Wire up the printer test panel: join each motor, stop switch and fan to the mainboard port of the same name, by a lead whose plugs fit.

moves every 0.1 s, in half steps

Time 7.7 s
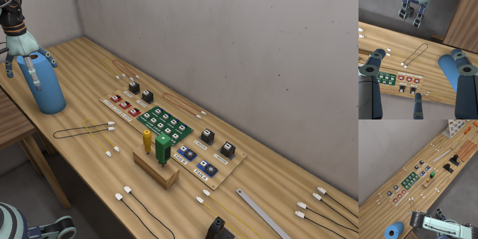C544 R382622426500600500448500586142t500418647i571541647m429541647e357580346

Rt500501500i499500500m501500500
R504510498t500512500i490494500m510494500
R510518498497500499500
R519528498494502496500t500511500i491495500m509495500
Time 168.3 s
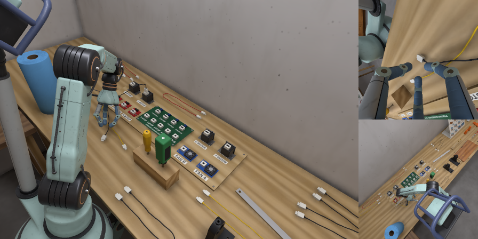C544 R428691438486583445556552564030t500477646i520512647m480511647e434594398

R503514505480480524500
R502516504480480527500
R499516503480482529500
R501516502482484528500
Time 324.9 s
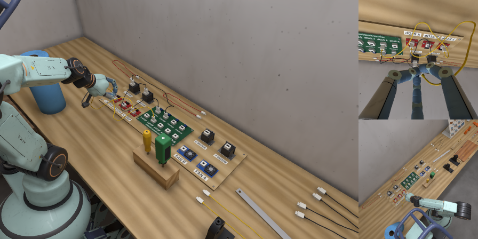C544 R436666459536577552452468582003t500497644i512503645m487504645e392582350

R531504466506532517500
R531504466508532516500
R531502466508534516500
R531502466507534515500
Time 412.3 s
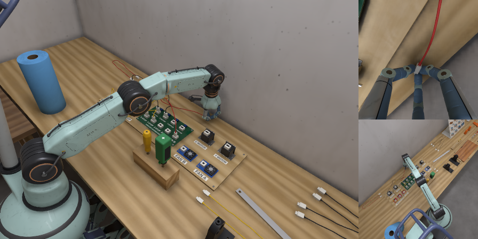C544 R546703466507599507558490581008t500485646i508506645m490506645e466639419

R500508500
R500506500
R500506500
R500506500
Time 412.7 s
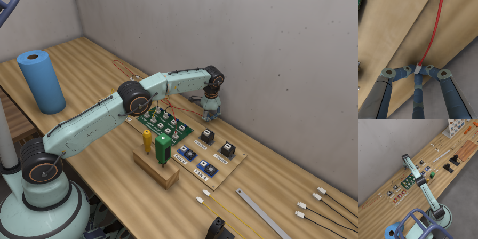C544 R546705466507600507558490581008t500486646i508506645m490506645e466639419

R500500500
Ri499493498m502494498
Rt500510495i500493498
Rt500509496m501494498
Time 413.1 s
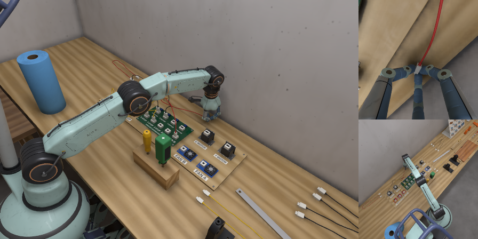C544 R546705466507600507558490581008t500485646i508506645m490506645e466639419

hold
hold
Ri499496499m501496499
Rt500504498i500497499m500498499
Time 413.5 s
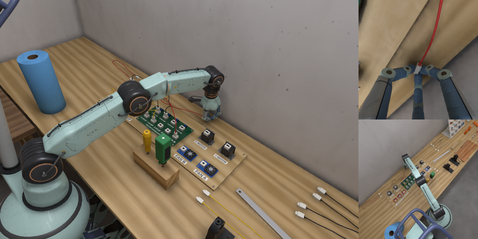C544 R546705466507599507558490581008t500485646i508506645m490506645e466639419

Rt500499500i501500500m499500500
Rt500497500i503501500m498501500
Rt500495500i504502500m496502500
R500500500t500493500i510505501m492504501
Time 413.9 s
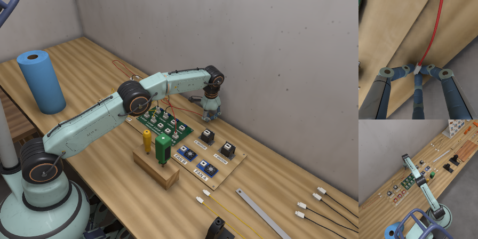C544 R546705466507599507558490581014t500482646i510507645m488507645e466639419

Rt500492500i509504501m492504501
Rt500493500
Rt500495501i504501501m497502501
hold
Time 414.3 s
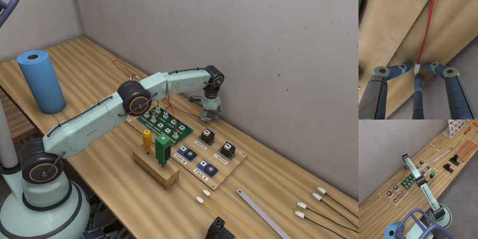C544 R546704466507599507558490581029t500475646i519511646m481511646e466639419

hold
Rt500498501
hold
Rt500499501
hold
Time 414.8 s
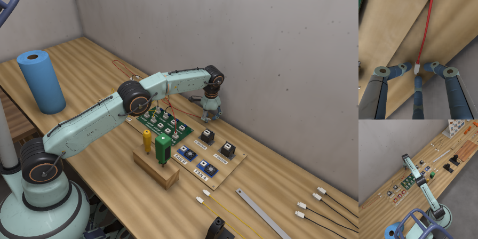C544 R546704466507600507558490581030t500476646i519511646m481511646e466639419

hold
Rt500499501
Rt500501501i498499500m501499500
R501492502499498498500t500504500i497498500m503498500
R501480502496494495500t500505500
R498476501490484492500t500507497i492496497m507496497
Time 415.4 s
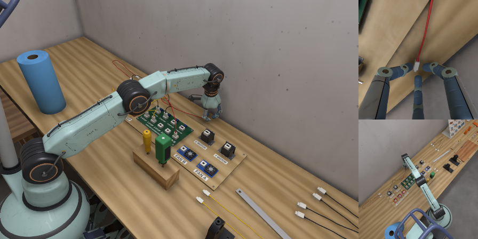C544 R546702466509599505555491583023t500480647i517509646m483510646e465638419

R496482502485476487500t500502500i499500500m501500500
R495486503483472486500t500508497i490495496m509495496
R495486503480470485500t500515493i482490489m518490489
R493490503481470487500t500499501i503501501m498501501
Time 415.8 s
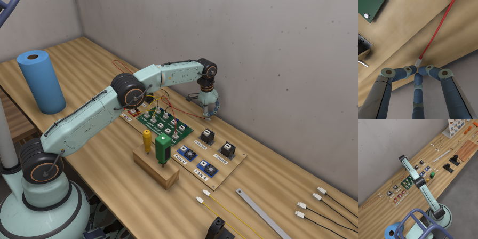C544 R545698466519598495535498593000t500491642i506503641m493503641e461633422

R493490503481470487500
R493490503479470488500i510506505
R490490502480470490500m495503503
R490490502480470490500
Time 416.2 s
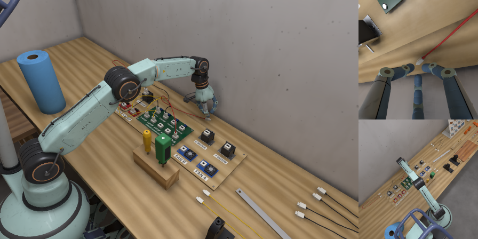C544 R544696466529595487514510599020t500482647i515509646m484509646e456627424

R490492502478468490500
R490492502479470492500
R491494504479470492500
R490494502479468492500
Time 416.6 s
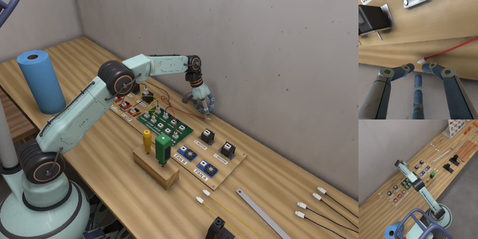C544 R542695467540590480491525596021t500482647i516509646m484509647e451623425

R488494503480468494500
R490494502480470494500
R490494502480470494500
R490496502478468495500
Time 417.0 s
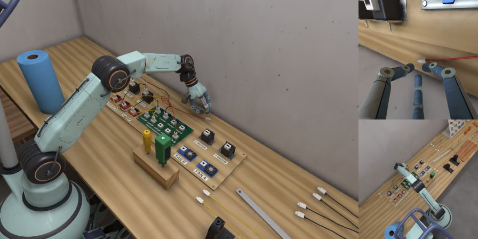C544 R540693467548584477471540587021t500482647i516509646m484509647e447618426

R487496501478468495500
R488498503478470495500
R488496503479470497500
R489500501479470497500
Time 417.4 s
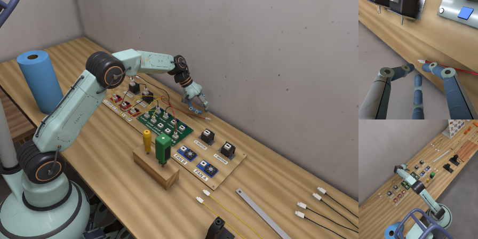C544 R538692467557579476454555570021t500482647i516509646m484509647e443615426

R489504501479470497500
R490506502477470498500
R495510503477470498500
R497510499477470498500
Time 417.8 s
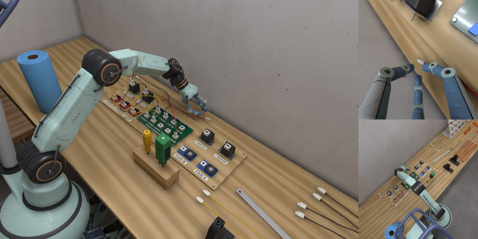C544 R536694468564573477442566548021t500482647i516509646m484509647e441612426

R497510499478470499500
R497512499478470499500
R500514500477470498500
R504520500484478499500
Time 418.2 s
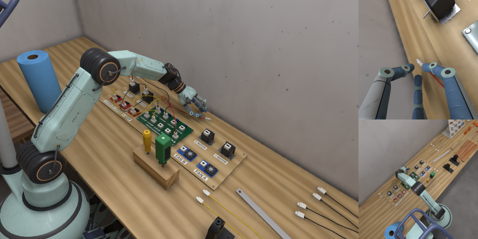C544 R536696468570569480435573522021t500482647i516509646m484509647e439611425

R508532498491490500500
R507530497
R504516498
hold
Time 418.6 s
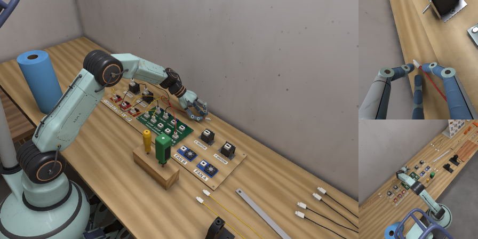C544 R538701467570568480434573519021t500482647i516509646m484509647e441614427

hold
hold
R502500499
R505502497
R508504498
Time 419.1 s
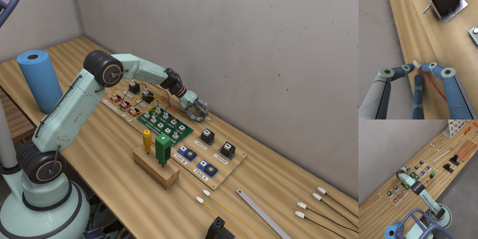C544 R538702467570568480434573519021t500482647i516509646m484509647e441614427

R510506498
R512506497
R512504497
R510504498
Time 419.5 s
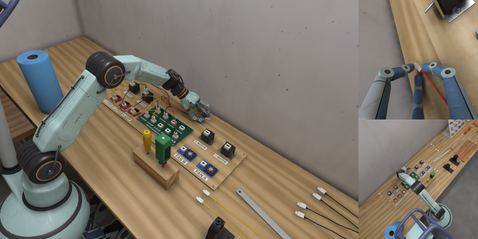C544 R541703466570568480434573519021t500482647i516509646m484509647e443615427

R509504496
R509504496
R510504498
R510506498
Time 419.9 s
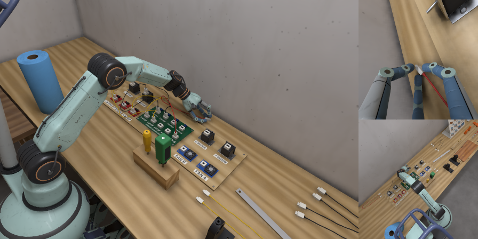C544 R543704466570568480434573519021t500482647i516509646m484509647e444616427

R506506499
R502506499
R500500500m500501500
hold
Ri500502501m500502500
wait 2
Ri501501500
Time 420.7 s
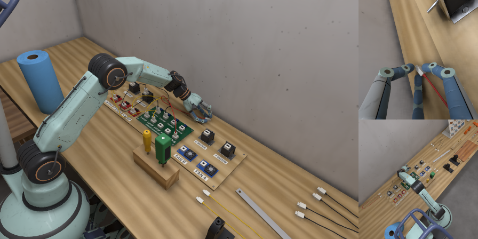C544 R543704466570568480434573519020t500482647i516509646m484509646e444617427

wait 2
R500502500t500505500i496498500m504498500
R500504500
Rt500505500
Rt500505500i496498500m504498500
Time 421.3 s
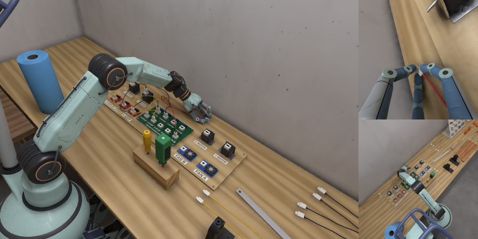C544 R543704466570568480434573519011t500487647i512506646m488507646e444617427

R502504499t500505500i496498500m504498500
Rt500505500i500501500m500501500
R500504500t500505500
Rt500503498i495499498m505499498
R500506500t500508495i486494493m513494493
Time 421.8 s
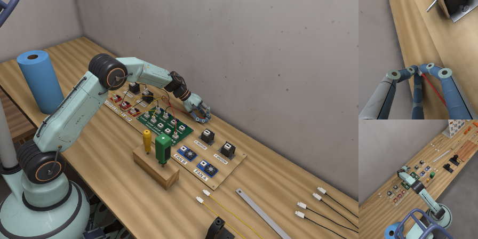C544 R543704466570568480434573519007t500491647i512505646m488506646e445617427

Rt500504496i490496496m509496496
Rt500505497m509497496
Rt500506497i491497496m510497496
Rt500507497i489497495m511497495
Rt500508496i488496494m512496494
Rt500509496i487496494m513496494
Ri486495493m514495493
Rt500510495i485495492m515495492
Rt500510494i484494491m516494491
Rt500511494i483494490m517493490
Rt500512493i482493489m518493489
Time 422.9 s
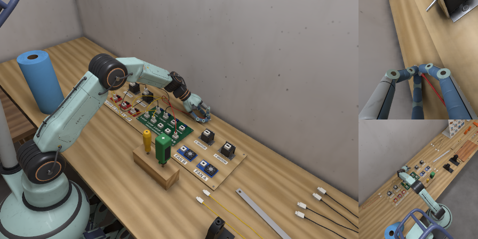C544 R543705466570568480434573519003t500493645i510504646m490504646e445617427

R500498500i481493488m519492488
R500490500t500513493i480492488m520492488
R500482500t500512493i478492486m521491486
R500480500i477491485m522491485
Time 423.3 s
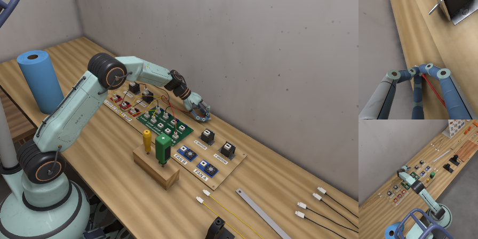C544 R543702466570568480434573519001t500495644i510504646m490504646e444616427

hold
hold
hold
R500484500504502498500
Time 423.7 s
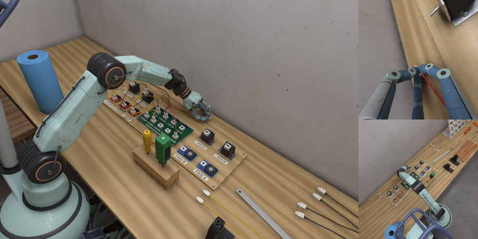C544 R543701466570568480434573519001t500496644i510504646m490504646e444616426

R499468498509506496500m523491485
R498462496517514494500
R498462496523522494500
R497464495525526493500t500509495i476491484m524491484
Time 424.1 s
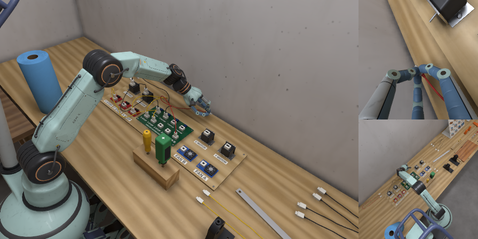C544 R543693465571568481441572537001t500496644i510504646m490504646e442612424

R495464494527526492500
R494464492527524492500
R494464492527524492500
R496466491527524492500
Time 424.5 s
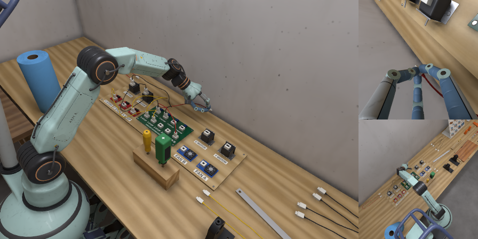C544 R542685463571568481454565561001t500495644i510504646m490504646e439608421

R496466491527524492500i475492484m524492484
R493466490528524494500
R493466490528524494500
R494464492527526492500
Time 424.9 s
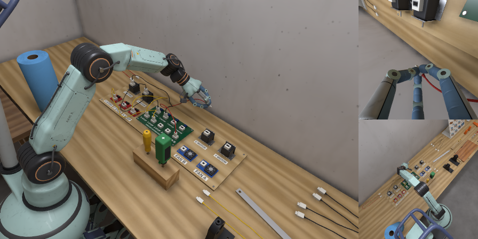C544 R540678461572567483471552580001t500496644i510504646m490505646e436603418

R494466492527524492500t500508496i475493485m524493485
R494466492527524492500
R495466489528524494500
R494466492528524494500t500507496i475492483m524492484
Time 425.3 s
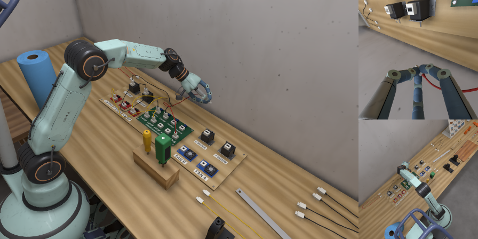C544 R539670459572567483489535593001t500496644i510505646m490505646e433600415

R494464492527524492500
R493466490527524492500
R491468486528524494500i475493484
R490468483528524494500
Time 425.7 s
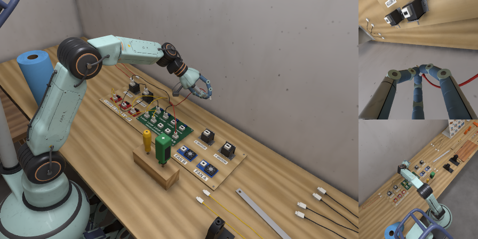C544 R538663457573566484508515599001t500496644i510505646m490505646e430596412

R487470482528524494500t500506497
R486474480528526494500m525493484
R485478476527526496500
R482482471525526497500
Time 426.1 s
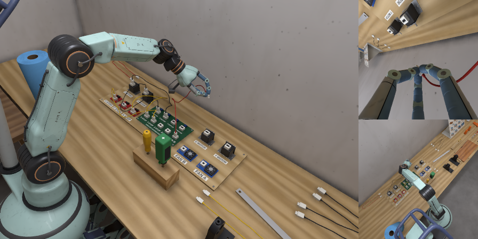C544 R534658452573567484527494596001t500496644i510505646m490505646e426593408

R481486469525526497500t500506497i474493483
R481492469525528497500
R481494469525528497500t500505497
R479496468523528498500
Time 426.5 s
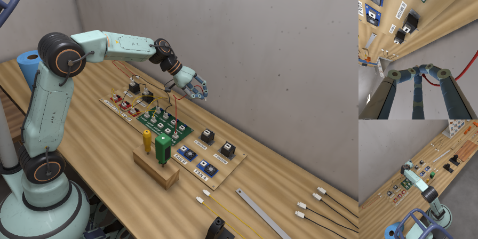C544 R530656445571568482545475586001t500496645i510505646m490505646e422589403

R478498466523530498500m525493483
R479500468523530498500
R480502467524528495500
R480500467522528496500t500504498
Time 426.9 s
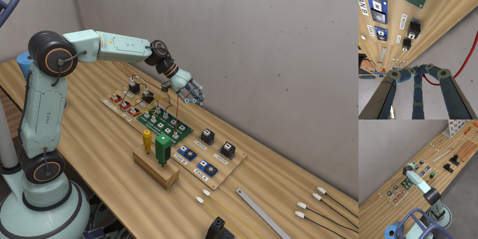C544 R526656438568570480561460568001t500496644i510505646m490505646e418587399

R479500468523530498500
R479504468523530498500
R480506467522530496500
R480510467521532497500m526493483
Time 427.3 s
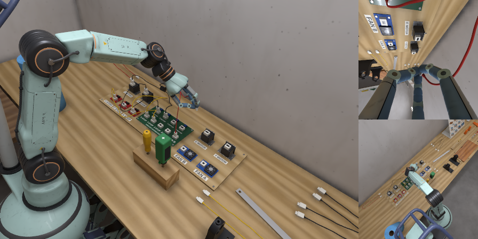C544 R521657431565572477573448545002t500495645i510505646m490505646e414585396

R479516470521532497500i473494482
R481520473521532497500t500504498
R484522474519530498500
R486528475520532500500t500503498
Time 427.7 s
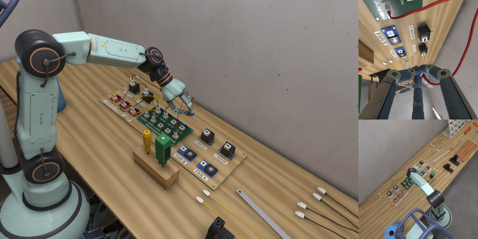C544 R517661425561575473580442518002t500495645i510505646m490505646e412584394

R487532477520534500500
R489534481517532499500
R491536485517532499500t500503499
R491538486517534499500
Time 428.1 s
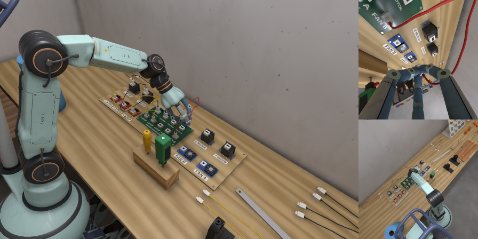C544 R515669420554578469580441490002t500495645i510505646m490505646e414584395

R491538486516534497500
R491540486514534498500
R492538488514534498500
R495540489514534496500
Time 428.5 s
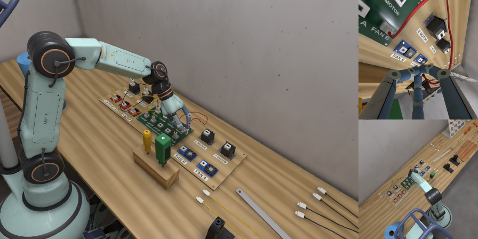C544 R513677418547581465572442463002t500495645i510505646m490505646e418586397

R496542491514534496500m527493482
R495546494514532496500
R496548495512528497500
R498550496506518499500
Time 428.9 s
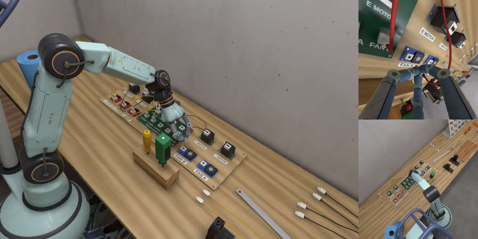C544 R512688416541583462560444443002t500495645i510505646m490505646e422589400

R499546498502506499500
R500530500
R498512501
hold
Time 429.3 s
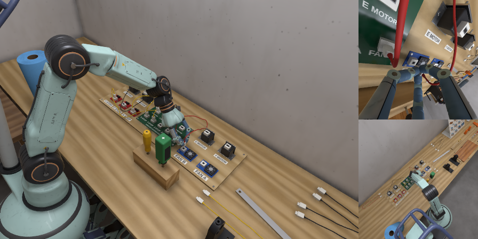C544 R511693416541583462560444442002t500495645i510505646m490505646e425590402

R500500500
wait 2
R500506500
R499510498502500499500
R499510498
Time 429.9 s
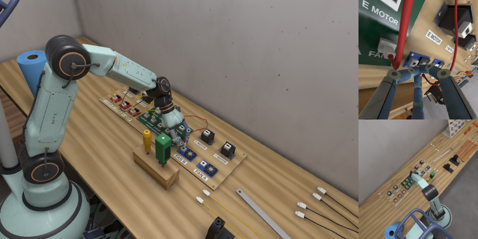C544 R511694416541583462560444442002t500495645i510505646m490505646e426591402

R500510500502500499500
R500508500
R500506500
R500504500
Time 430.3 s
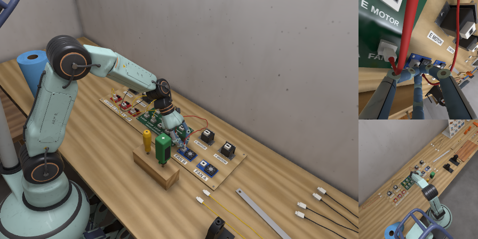C544 R511696416541583463559444442002t500495645i510505646m490505646e426591403

R500504500
R500504500
R500506500
hold
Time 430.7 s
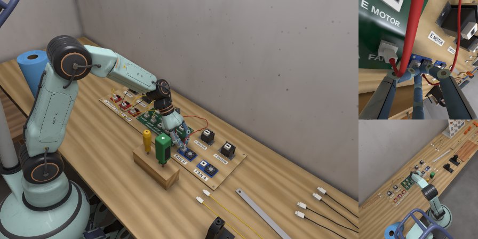C544 R511696416542583463559444442002t500495645i510505646m490505646e427591403

hold
hold
R502506499t500507496i467489473m533489473
R501508497t500508496i465488472m534488472
R503510497i467490475m532489475
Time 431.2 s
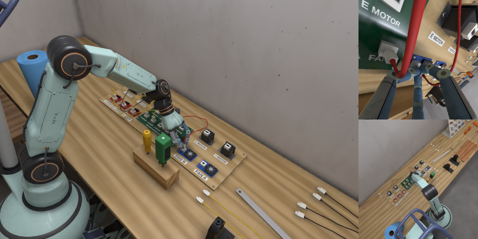C544 R511697416542583463559444442001t500496644i510505646m491505645e427591403

R503512497
R503514497
R505514496t500506497
hold
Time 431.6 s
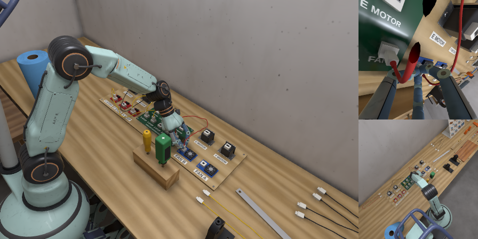C544 R511698416542583463559444442001t500496644i510505646m490505645e427591403

hold
R503510497505502496500
R502514495508502494500
R503512497502500499500
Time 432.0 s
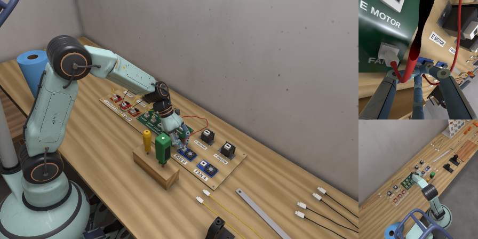C544 R511698416544583465557445440001t500496644i510505646m491505645e426591403

R505510497494500505500
R505506497
R505500496499500503500t500505497i467490474m533490475
R505496496
